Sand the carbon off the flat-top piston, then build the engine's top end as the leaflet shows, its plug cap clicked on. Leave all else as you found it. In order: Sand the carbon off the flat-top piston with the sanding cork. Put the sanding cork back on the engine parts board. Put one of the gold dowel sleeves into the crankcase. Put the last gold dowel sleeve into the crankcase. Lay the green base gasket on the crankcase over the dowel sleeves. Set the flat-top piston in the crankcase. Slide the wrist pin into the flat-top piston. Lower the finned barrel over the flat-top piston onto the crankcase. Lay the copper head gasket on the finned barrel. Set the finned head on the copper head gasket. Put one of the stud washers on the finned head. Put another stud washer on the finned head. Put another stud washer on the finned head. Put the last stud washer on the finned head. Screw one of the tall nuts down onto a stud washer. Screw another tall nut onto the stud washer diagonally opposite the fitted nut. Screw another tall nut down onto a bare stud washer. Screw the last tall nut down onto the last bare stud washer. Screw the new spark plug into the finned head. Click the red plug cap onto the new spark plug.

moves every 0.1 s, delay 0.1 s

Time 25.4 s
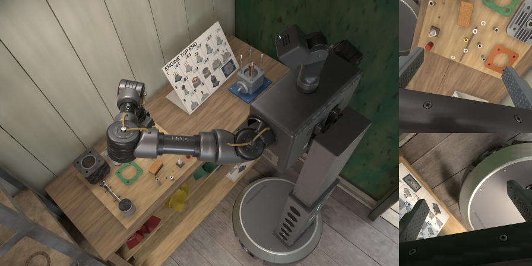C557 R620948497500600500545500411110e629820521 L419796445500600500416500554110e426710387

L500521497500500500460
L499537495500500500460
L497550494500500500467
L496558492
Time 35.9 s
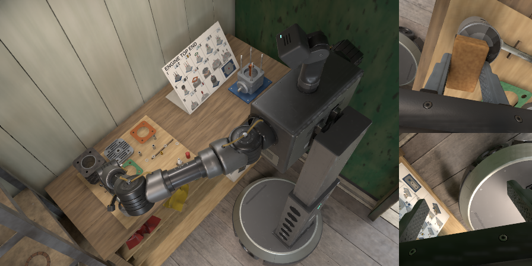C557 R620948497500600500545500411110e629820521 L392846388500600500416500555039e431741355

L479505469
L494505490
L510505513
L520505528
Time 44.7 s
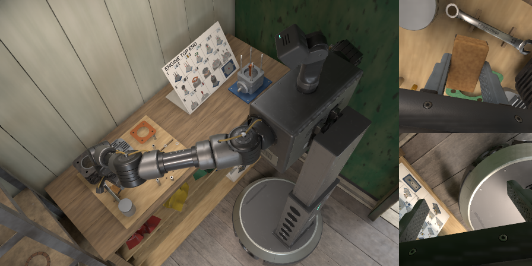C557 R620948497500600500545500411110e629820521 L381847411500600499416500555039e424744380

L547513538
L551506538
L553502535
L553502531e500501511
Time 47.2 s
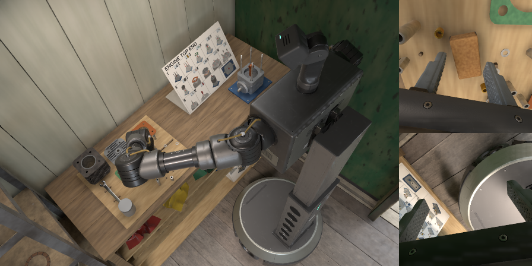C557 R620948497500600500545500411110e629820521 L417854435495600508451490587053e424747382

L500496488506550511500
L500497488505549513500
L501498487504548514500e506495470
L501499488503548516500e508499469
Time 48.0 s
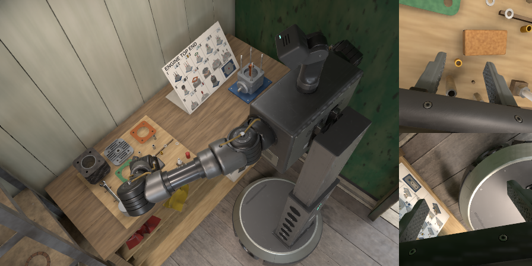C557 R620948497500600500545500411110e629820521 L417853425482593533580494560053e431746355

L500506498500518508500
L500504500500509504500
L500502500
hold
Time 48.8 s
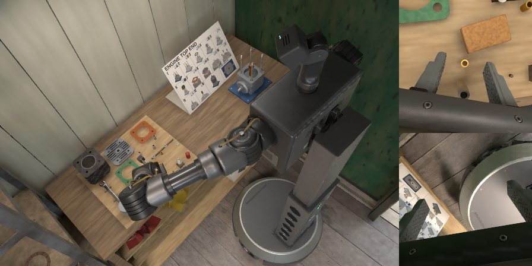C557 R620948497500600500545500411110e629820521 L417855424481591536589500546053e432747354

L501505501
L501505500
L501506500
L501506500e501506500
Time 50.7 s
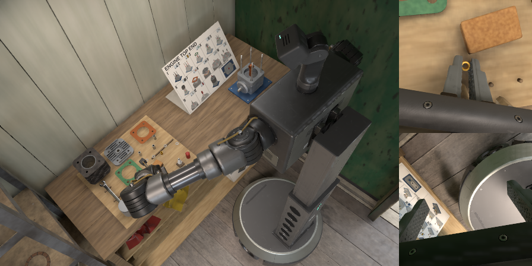C557 R620948497500600500545500411110e629820521 L417863424482591536589500546011e431752357

L501478502499503500500
L505464509497509501500
L509453518495515501500
L514450529494521500500
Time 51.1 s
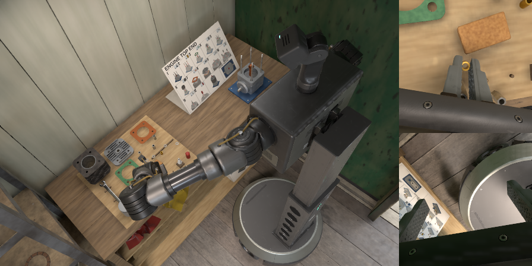C557 R620948497500600500545500411110e629820521 L419852427484592535592502538011e431746354

L518453537494524500500
L521457544494526500500e486480540
L522462547494527499500
L524467551495527499500
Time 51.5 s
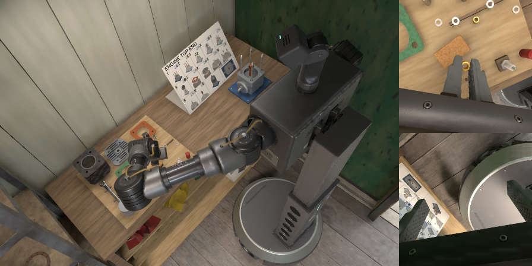C557 R620948497500600500545500411110e629820521 L424835440493594532599504510011e428740363

L525474552496526499500
L523488549497523499500
L519503541498518499500
L512514525499512499500
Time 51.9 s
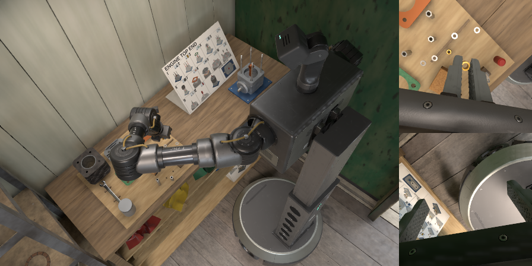C557 R620948497500600500545500411110e629820521 L434825462507596526596501471011e423735391

L505517511500508499500
L501511502
hold
hold
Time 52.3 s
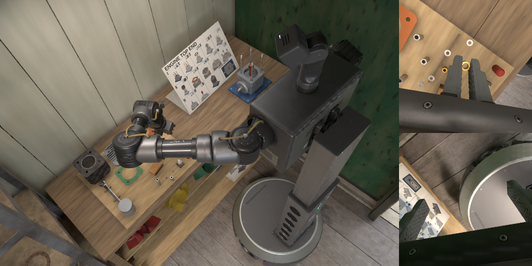C557 R620948497500600500545500411110e629820521 L436831467510596524592500462011e423737395

hold
L500500500
B500500497
B500500489
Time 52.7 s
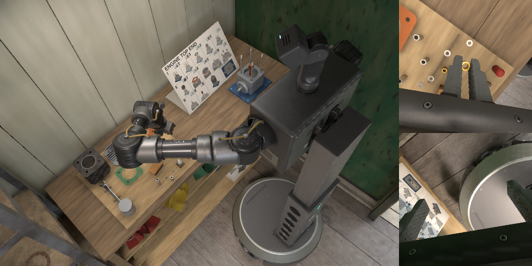C557 R620948497500600500545500411110e629820521 L436831467510596524592500462011e423737395

B500500477
L501499501 B500500465
L502499502 B500500453
R501500500 B500500443
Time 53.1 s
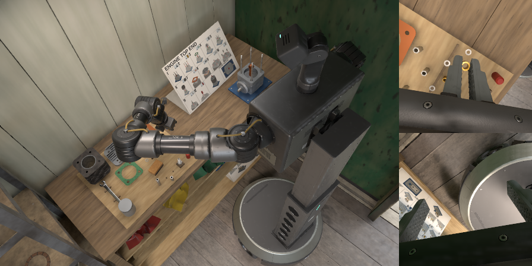C557 R625948493500600500538500408110e638820516 L440831478512596524589500455011e421737410

L501500502 B500500436
R501500499 B500500430
B500500424
L501500500500501500500 B500500420
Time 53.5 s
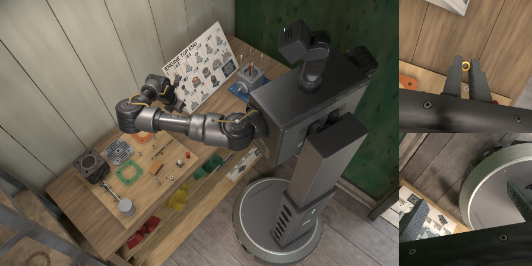C557 R637948484500600500523500403110e651820506 L451831500516596521581500441011e421737433

B500500420
B500500422
B500500424
B500500430
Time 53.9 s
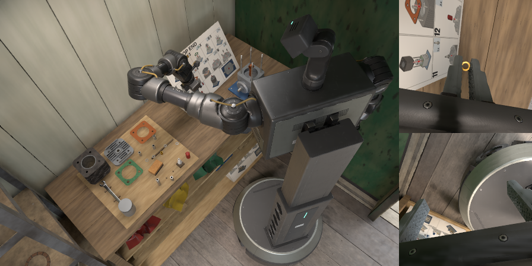C557 R651948467500600500496500400110e672820481 L476831531521596516562500421011e431737478

B500500437
B500500446
B500500455
L499500499 B500500466
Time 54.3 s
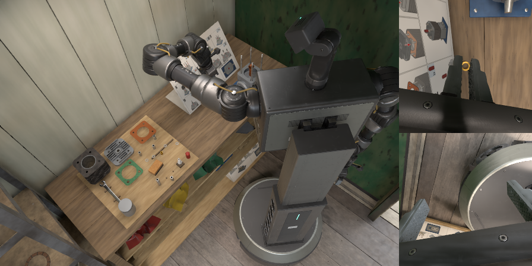C557 R657948453500600500479500402110e680820465 L497831547523596512547500412011e442737501

R500500501 L498500499 B500500478
B500500490
L498500499500499500500
hold
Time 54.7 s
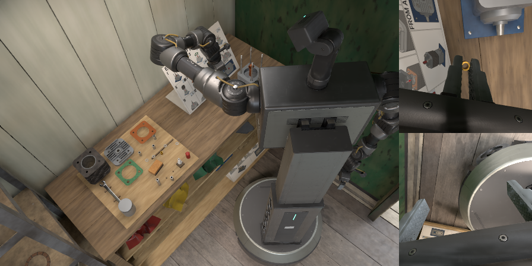C557 R659948449500600500473500404110e682820461 L503831551524596511542500409011e445737507

hold
R500500500
hold
hold
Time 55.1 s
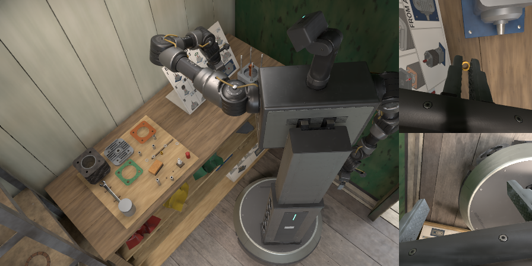C557 R659948449500600500473500404110e682820461 L503831551524596511543500409011e445737507

hold
L502490502500504500500
L507479507499508499500
L519471518499515499500
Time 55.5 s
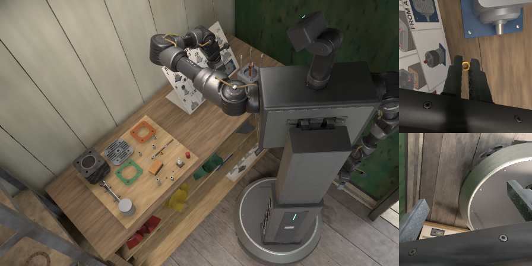C557 R659948449500600500473500404110e682820461 L504827552525596510538500407011e445735507

L531469526499521498500
L541467531499526497500
L546466530499529496500
L549463525499530495500
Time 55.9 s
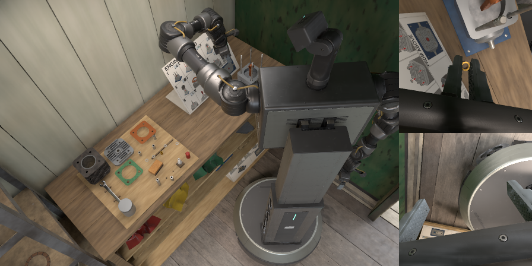C557 R659948449500600500473500404110e682820461 L519814564531595499504497400011e460727519

L549462517500528494500
L545464509500524493500
L539471502501520494500
L526489498501514496500
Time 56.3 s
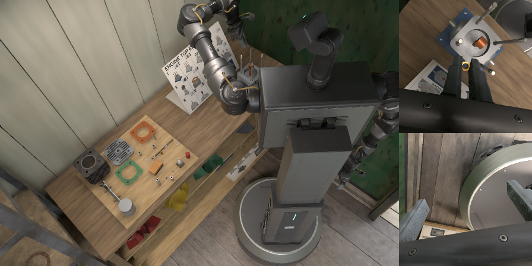C557 R659948449500600500473500404110e682820461 L535801570536593488472498404011e475721526

L514505497500509497500
L504510498
L500505500500501499500
hold
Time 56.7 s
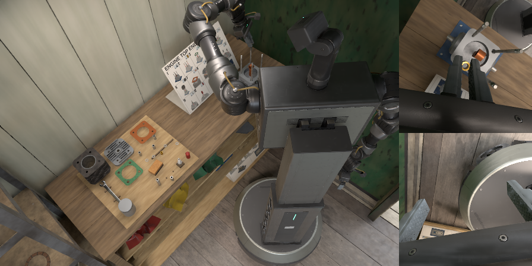C557 R659948449500600500473500404110e682820461 L541801569537591484461500408011e481720529

hold
hold
hold
L502505502
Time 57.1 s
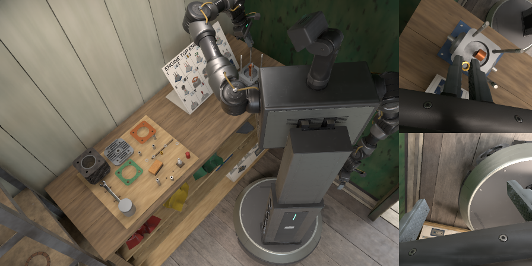C557 R659948449500600500473500404110e682820461 L541801569537591484461500408011e481720529

L504510504
L503512503
L502511501
L500514500
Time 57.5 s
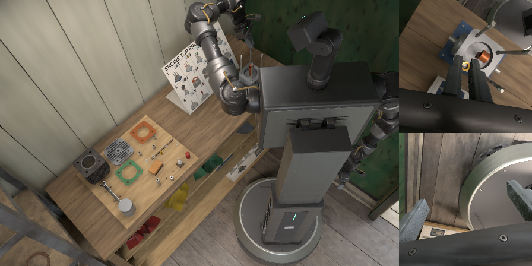C557 R659948449500600500473500404110e682820461 L542805570537591484461500408011e483723530

L500520500
L500531500
L500540500
L500545500
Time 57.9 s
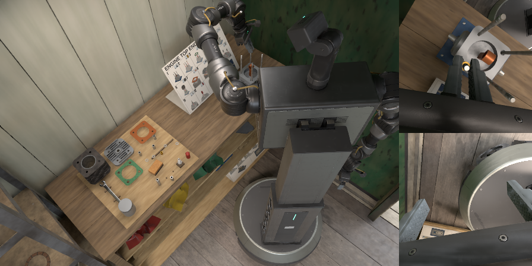C557 R659948449500600500473500404110e682820461 L542817570537591484461500408010e484730531

L499545500
L500540500
L500535500
L500525500
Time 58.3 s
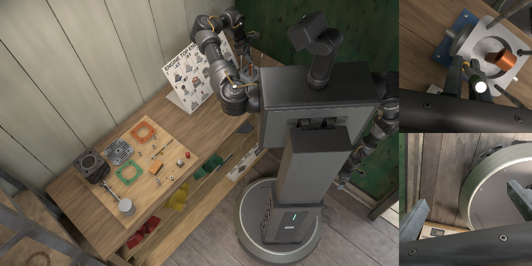C557 R659948449500600500473500404110e682820461 L542834570537591484461500408010e487741532

L499517500
hold
hold
L500500500
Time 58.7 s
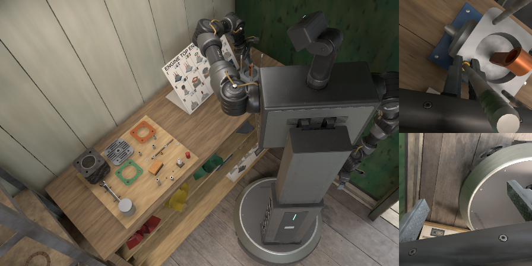C557 R659948449500600500473500404110e682820461 L542838570537591484461500408010e488744532

hold
hold
L500500500500500500512
hold
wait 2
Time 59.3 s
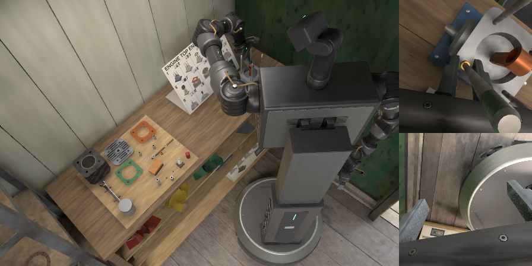C557 R659948449500600500473500404110e682820461 L542838570537591484461500408022e488744532

L500494499
L500484499
L500469500
L500454500
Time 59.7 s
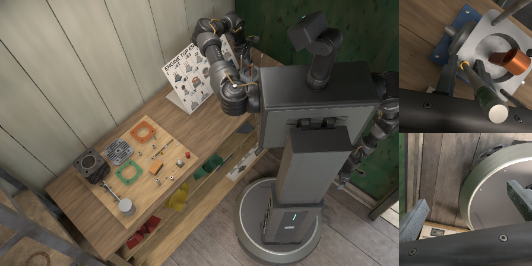C557 R659948449500600500473500404110e682820461 L542834570537592484461500408022e486740532

L500442500
L500437500
L497438501499497501500
L490440503498492503500
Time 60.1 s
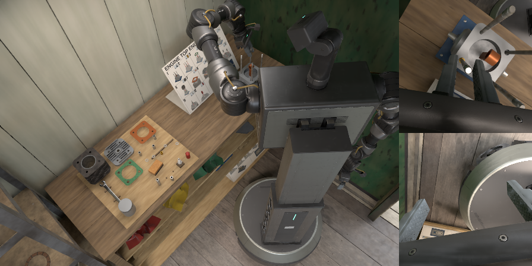C557 R659948449500600500473500404110e682820461 L542811570537592485461501408022e482724530

L475453502497486506500
L456474497497481508500
L444497488497477509500
L441512479498474509500
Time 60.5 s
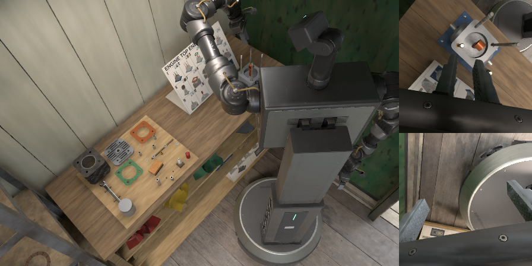C557 R659948449500600500473500404110e682820461 L529795570532594489483495402022e471716524

L445520471498472508500e448509473
L450524466498472508500
L456526463499472508500
L459529460500471508500
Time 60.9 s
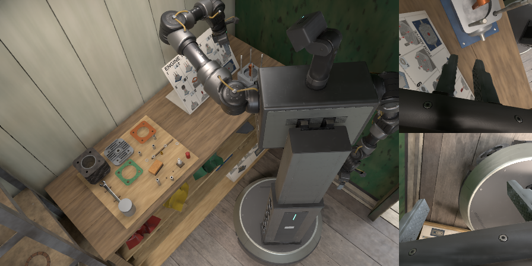C557 R659948449500600500473500404110e682820461 L508803557523597497522492403022e451721511

L462531459501472506500
L465534459501473505500
L471537463501476504500
L479537471501480504500e484519483
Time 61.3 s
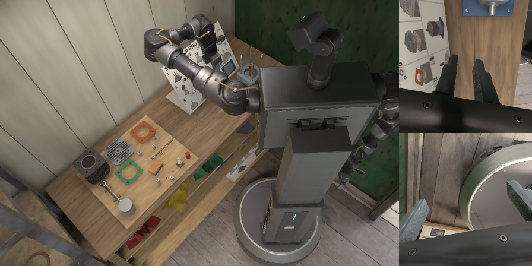C557 R659948449500600500473500404110e682820461 L493817540514599506559496419022e438730498

L486533480501485503500e491515490
L493526489501490502500
L498516496501494501500
L499508499
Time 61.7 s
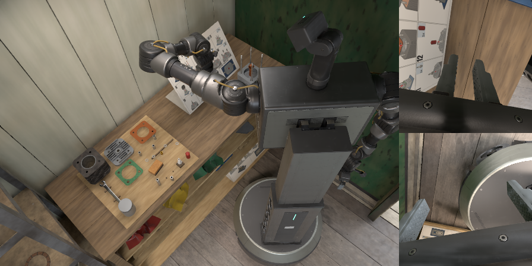C557 R659948449500600500473500404110e682820461 L488829532509599510573500432022e435735495

hold
hold
hold
B500500505
B500500518
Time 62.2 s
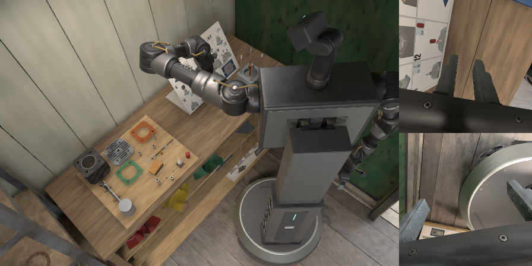C557 R659948449500600500473500404110e682820461 L488830532509599510574500433022e435735495

L499500499 B500500537
B500500553
R499499501 B500500560
B500500559
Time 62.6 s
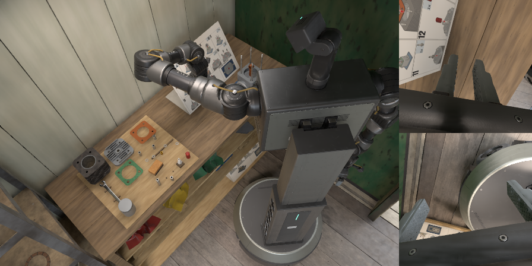C557 R655948458500600500485500401110e675820475 L476830521507599511581500442022e427735475

B500500551
B500500536
B500500517
R501501499
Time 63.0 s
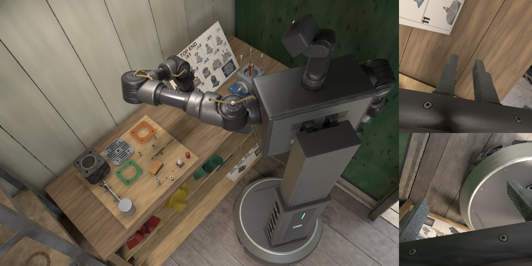C557 R650948468500600500498500400110e669820486 L464830506506599512588500453022e422735457

L501500501
L501500501
hold
hold
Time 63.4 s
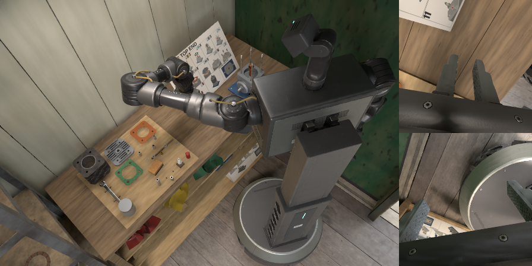C557 R650948468500600500498500400110e669820486 L464830506506599512588500453022e422735458

hold
L496492498500497501500
L490487496501492501500
L478497488502486502500
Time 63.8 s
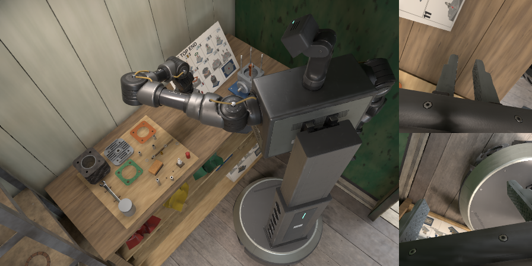C557 R650948468500600500498500400110e669820486 L463828506505599512590501456022e421734456

L465515479503480502500
L458528472504475503500
L456532469505472503500
L459529465506470503500
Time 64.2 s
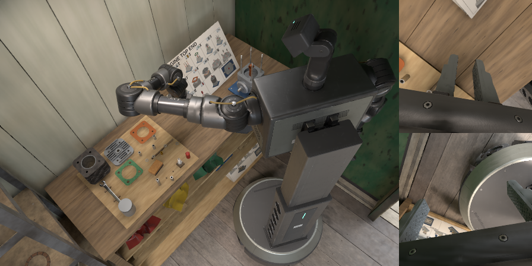C557 R650948468500600500498500400110e669820486 L449835497497598517599506484022e417739440

L460526462507469502500
L462521457508469502500
L463516453509470502500
L466510451510471501500
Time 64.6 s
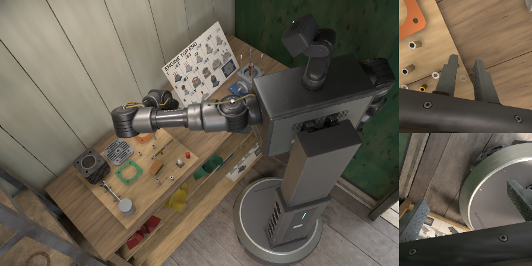C557 R650948468500600500498500400110e669820486 L434845480485596523596508528022e416742417

L470508450510473500500
L477511455509478500500
L484514464508483500500
L491516478506488500500
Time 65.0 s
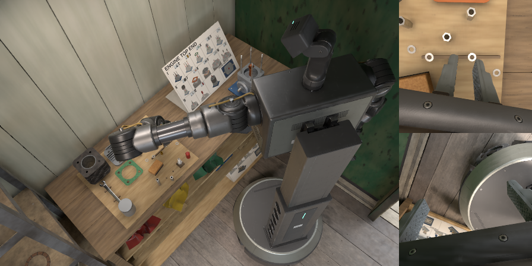C557 R650948468500600500498500400110e669820486 L423849460475593528580503560022e419739399

L496516491504492500500
L499511499
hold
hold
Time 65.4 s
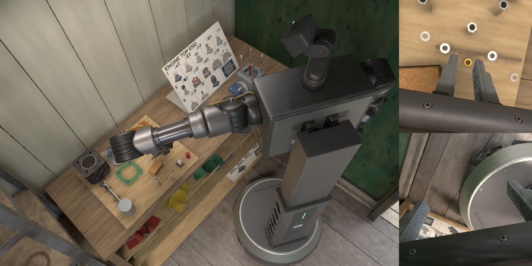C557 R650948468500600500498500400110e669820486 L422855456472591530573500568022e419740400

hold
hold
L501509504
L502518506
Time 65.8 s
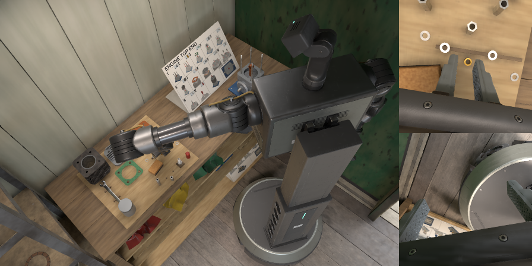C557 R650948468500600500498500400110e669820486 L422855456472591530573500568022e419741401

L501521505
L500517502
L500510500
hold
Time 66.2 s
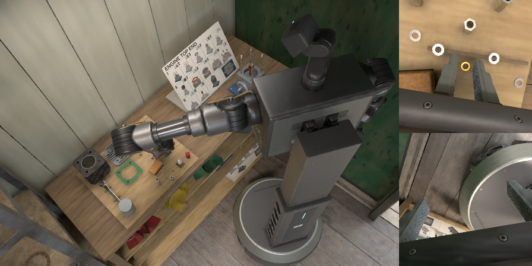C557 R650948468500600500498500400110e669820486 L422863458472591530573500568022e417745408

hold
hold
hold
L500500500500500500485
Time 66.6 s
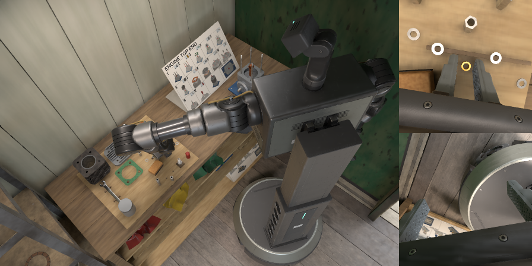C557 R650948468500600500498500400110e669820486 L422863458472591530573500568022e417745408

hold
hold
hold
hold
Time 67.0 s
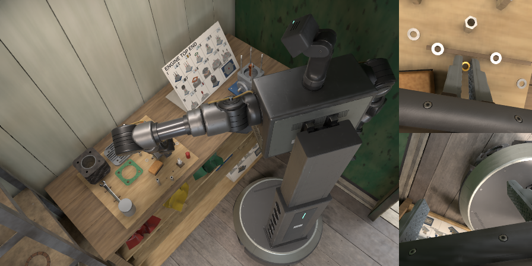C557 R650948468500600500498500400110e669820486 L422863458472591530573500568010e417745408

hold
L501494501
L501483501
L508474508
L520471521
L531469534
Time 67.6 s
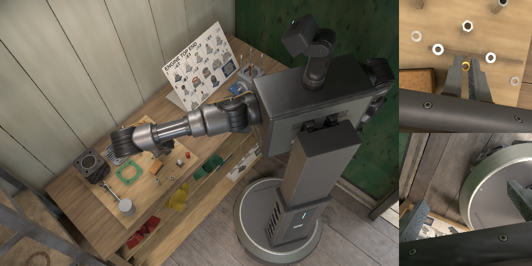C557 R650948468500600500498500400110e669820486 L424856460472591530573500568010e418742405

L536468540
L535468539500501500500
L531468534
L523477525
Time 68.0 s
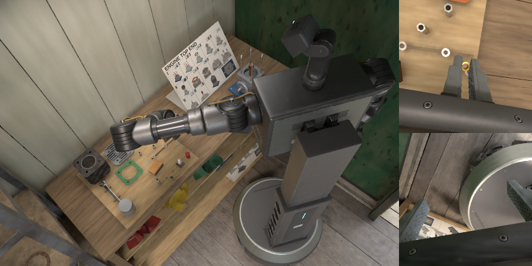C557 R650948468500600500498500400110e669820486 L436844474473591531574500567010e416743414

L515492516
L508503508
L503504503
hold
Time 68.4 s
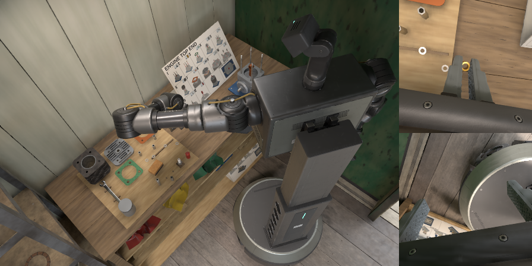C557 R650948468500600500498500400110e669820486 L443839482472591531574500567010e416745428

hold
hold
B500500499
B501500489
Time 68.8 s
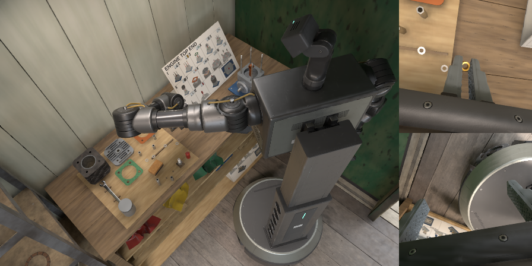C557 R650948468500600500498500400110e669820486 L443839482472591530574500567010e416745428

B503500472
L501501501 B505500454
R501501500 L502500503 B506500444
R501501500 B506500442
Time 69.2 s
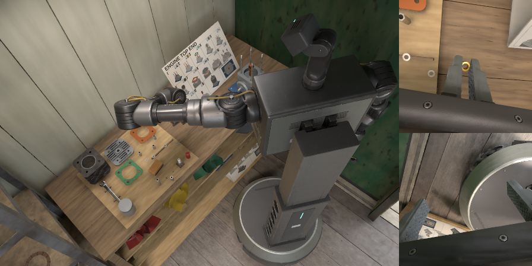C557 R653948463500600500489500401110e675820476 L448840495476591533580500560010e418745449

B506500450
B504500466
L498500498 B502500484
R499499500 L498500497
